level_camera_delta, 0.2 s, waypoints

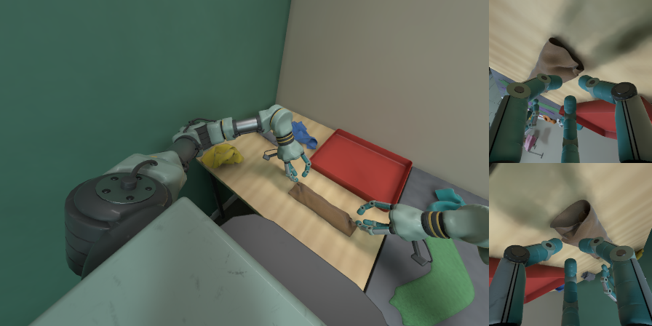R 386 527 197, -41 83 38, -82 -52 25, 25, tips 0 -21 147, 18 11 147, -17 10 146. L 208 524 371, 41 83 -38, -30 51 80, 26, tips 0 21 147, 18 -10 146, -18 -11 147. Base. Camera 591, 0 77 64, 100 0 0

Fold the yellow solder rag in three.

R500495500500499499514t500491500i508504500m491505500 L499496503504503500514t500509500i508495501m492496500 B500500500
